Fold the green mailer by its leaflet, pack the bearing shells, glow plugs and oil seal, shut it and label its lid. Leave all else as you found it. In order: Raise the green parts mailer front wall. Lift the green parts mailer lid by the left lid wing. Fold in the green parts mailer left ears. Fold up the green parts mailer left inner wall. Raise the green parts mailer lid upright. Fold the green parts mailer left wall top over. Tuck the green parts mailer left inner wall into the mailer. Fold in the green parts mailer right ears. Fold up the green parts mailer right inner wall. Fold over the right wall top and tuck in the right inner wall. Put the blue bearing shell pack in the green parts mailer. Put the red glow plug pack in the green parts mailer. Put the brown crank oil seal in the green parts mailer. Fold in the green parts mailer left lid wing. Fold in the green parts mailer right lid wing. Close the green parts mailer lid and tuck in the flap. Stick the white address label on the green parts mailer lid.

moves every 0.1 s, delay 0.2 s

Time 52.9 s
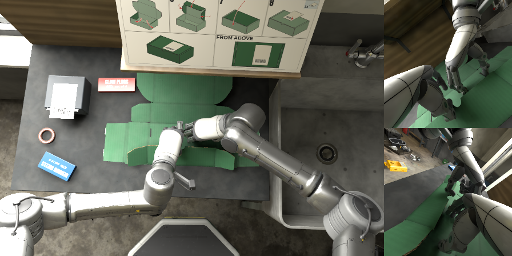C578 R512766299500600500400500502065t512511634i524592636m506592635r488593631e593694239 L491760297504597524485525404012t517467618i517423623m506453580r489457572e400700239

R500500500500500500500m501502501 L500500500500500500500
Rt499496500
hold
Rt500501500 Lt497517501
Rt500502500i500499500m499500500 Lt498514501
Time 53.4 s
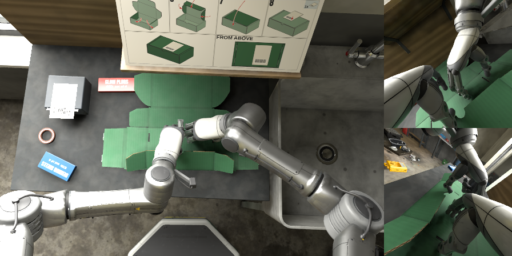C578 R512766299499600500400499502071t511506634i525594635m507594635r488594631e594694239 L491758298504597523484523404032t514486623i517423623m506453580r489457572e400699240

R500502499t500503500 L497508490t498511501
R501506499500500498500 L495507476503500500500t499507501e495508487
R502509498500500497500 L494505464505500500500t499505501e492511481
R503510499500500497500m499499501 L496505462t499508501e493512481
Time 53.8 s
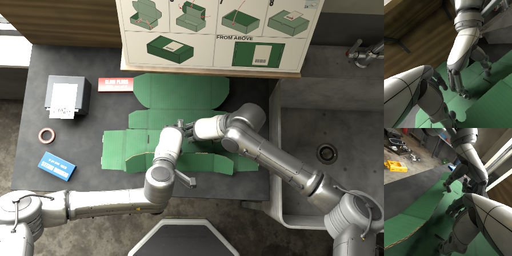C578 R512766299499600500400499502070t511507634i525593635m507594635r488594631e594694238 L491757298504597523485523404034t513488624i517423623m506453580r489457572e400699240

R503510499t500501500i498499500m498498501 L498507464e496512483
Rt500501500 L500509467t496522503e498512484
Rm498497501 L501512471t495529505e500511485
Ri497498500 L502514480t494535506
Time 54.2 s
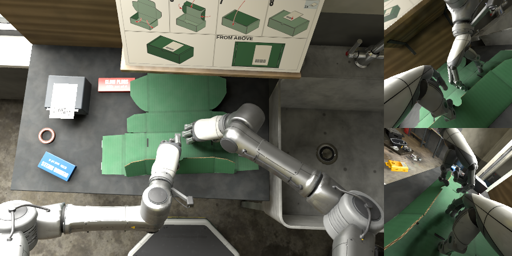C578 R512766298500600501400500501070t512508634i526594635m507595635r488594631e593694239 L489755286504596528485528405010t517465619i517423623m506453580r489457572e396702234

Rt500502500m498497502 Lt494537506
Ri498499501 Lt493539506
Ri498499501 L501520495t493540505
Rt500503500 Lt493539505
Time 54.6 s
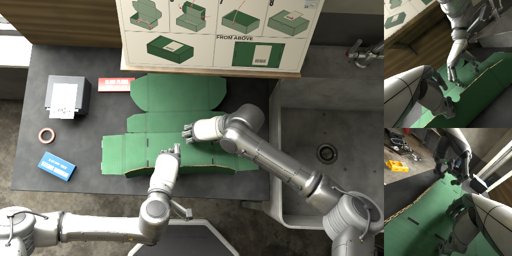C578 R512766298500600501400500500070t512507634i525593635m506594635r488594631e593694239 L489753279505596528485528405008t518463617i517423623m506453580r489457572e395703232

hold
Ri499499500m500497501
hold
hold
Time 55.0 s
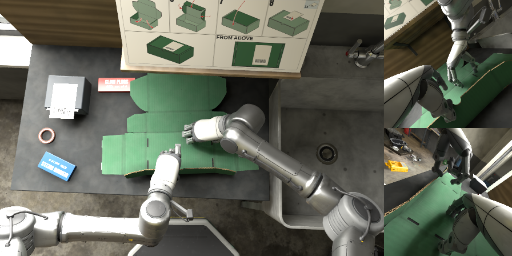C578 R512766298499600501400499500069t512509634i524593636m506594635r488594631e593694239 L489752279506596526484527405014t517468618i517423623m506453580r489457572e395703232

Lt494533504
R500502502500500500500 L500501502500500500500t495531504i500499500
Ri500499500 L499502504500500500500
R500502502m500496501 Lt499507501
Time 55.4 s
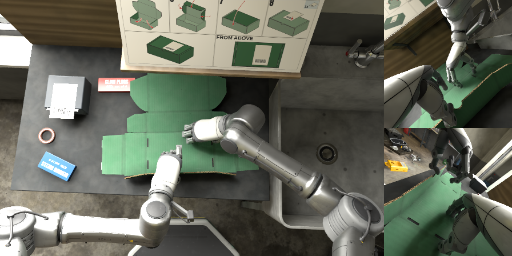C578 R512766298499600501400499501068t512509634i524593636m506594635r488594631e593694239 L490751277506597525484525405024t515479619i517423623m506453580r489457572e396703232

Rt500501501i501501500 Lt501492501
Rm499499501 Lt503484501
Rm500500501 Lt503480499
Rt500499500m500501500 Lt503484498
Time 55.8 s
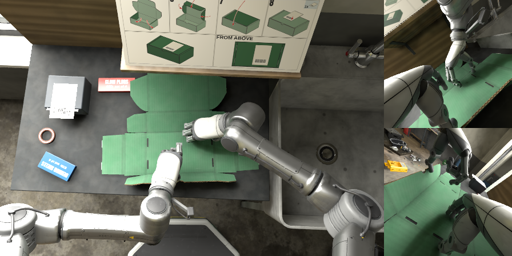C578 R512766299499600501400499501066t512510634i524592636m507591636r488594631e594694239 L490752279506597523484524404046t511500624i517422623m506453580r489457572e395703232

Lt502490498
Rm500502500
hold
Rt500498500m501502500 Lt500499500
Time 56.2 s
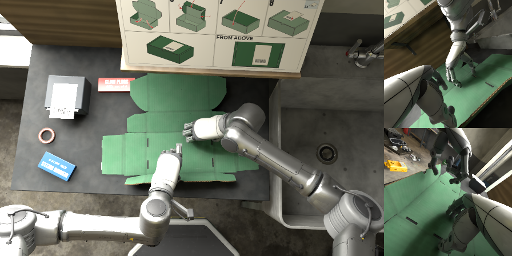C578 R512766299499600501400499501066t512510634i524593636m506591636r488594631e594694238 L490752279506597525484525405025t515479622i517422623m506453580r489457572e395703232

R501499498 L498496499500499500500t500501500i500501500
R501493498t500497499m501503500 L494486498500497500500t500499500e497496503
R499488497 L493482491500496500500t500499500i500502500e496497501
R495488492500498500500t500500499m500500499 L495489477t500495499i500505499m500500498r500499498e498504493
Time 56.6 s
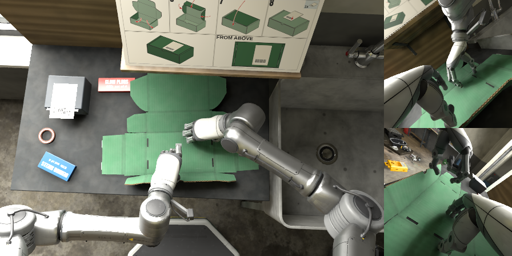C578 R512766299499600501400499501068t512509634i524593636m507593636r488594631e594694238 L489751278506597524485525404024t515478622i517422623m506453580r489457572e395703231

R493491487500497500500t500501500 L498501468t500500501i499500500m500499500r500499500e500510486
R492495486500497500500 L500513471t500500501i500498500m500500501e502511484
R494500490 L501519482m500500501r500500501e503508488
R497505495500499500500 L500518496e502504495
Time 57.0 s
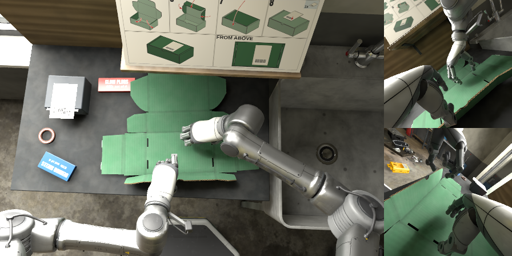C578 R510761295499600501400500498069t512508634i524593636m507593635r488594631e596693238 L488748269505597525488525404021t515476622i517424623m506453579r489456571e394705229

R499508498 L500513503t500500499e502501500
R500509499 L500506503
R500508499
R499507499
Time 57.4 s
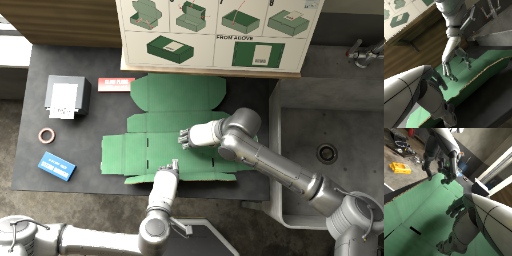C578 R509764294500600501400500497068t512509634i524593636m507593635r488594631e595694238 L488754268505597525488525404022t515476622i517422623m506453580r489456571e394707225

R499506499
hold
hold
hold
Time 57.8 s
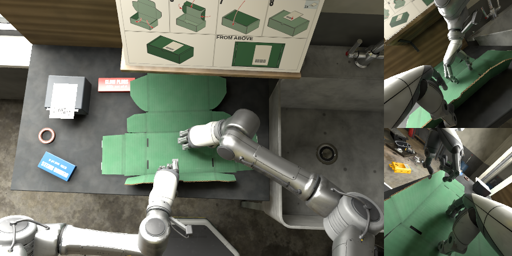C578 R509766294499600501400499497068t512509634i525593636m507593635r488594631e594695237 L488754268505597525488525404022t515476622i517422623m506453580r489456571e394707225

hold
R501504499 L499504500501499501500
R501506499 L499508500
R501508499i501501500 L500510500501499501500
R501510499 L499509503501499501500
Rt500501501 L499502510500499501500
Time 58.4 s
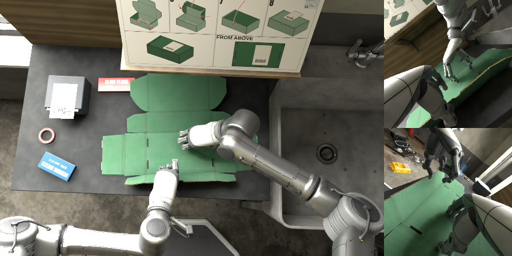C578 R509766294499600501400499497068t512508634i525593635m507593635r488594631e594695237 L487756268504597525488526404022t515476622i517422623m506453580r489456571e395708225

L499496519e501493512
L499493526e500490516
L498494530e500489516
Ri500502500 L498497530e501491515
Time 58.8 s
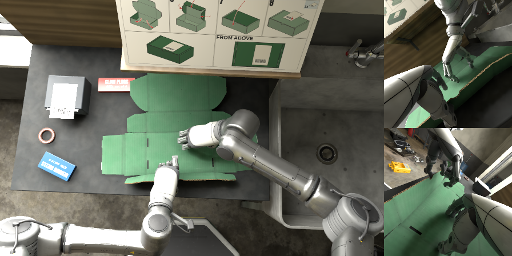C578 R508766294499600501400499497069t512508634i525592635m507593635r488594631e593695237 L487757272502597526489526404023t515477622i517422623m506453580r489456571e396707226

Rm499500501 L498501528e502493512
L499504522t501497500e502495508
Rt500502500 L499505516t501496500e502496506
R502511499i500503500 L499508509
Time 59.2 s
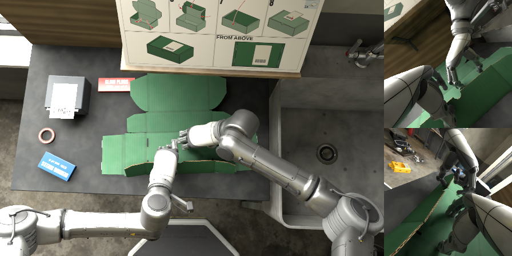C578 R508766294500600501400500497068t512508634i525592635m507593635r488594631e593695238 L487756284502597526489526404025t515479622i517422623m506453580r489456571e396703232

L500511505t501496500
L500513503t501496501
L500515504t501496501
Rm500501501 L500518505
